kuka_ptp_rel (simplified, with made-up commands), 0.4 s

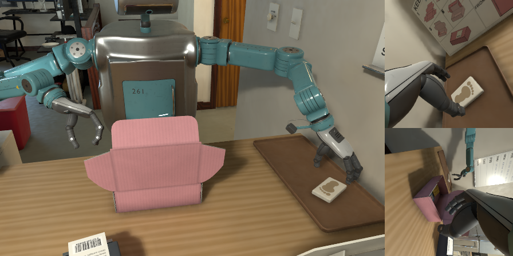R joints 45 70 -28 134 83 -49 -43, 469 -194 154, 58 11 -81, 5 98 17, 39, tips 15 20 124, 21 74 125, 4 74 125. L joints 100 62 -95 81 54 -69 57, 611 505 80, -9 15 -98, -84 -54 0, 82, tips 15 2 125, 21 -95 126, 4 -96 126. Torso joints 216. Base. Camera 1239 -19 593, -87 15 -47, 16 99 1

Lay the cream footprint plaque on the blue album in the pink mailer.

R: PTP_REL {A1 0.00, A2 0.02, A3 0.02, A4 0.05, A5 -0.01, A6 0.00, A7 0.04}
R: GRIP(39.7)
L: PTP_REL {A1 -4.30, A2 -0.39, A3 -0.46, A4 -1.00, A5 -2.15, A6 4.15, A7 2.17}
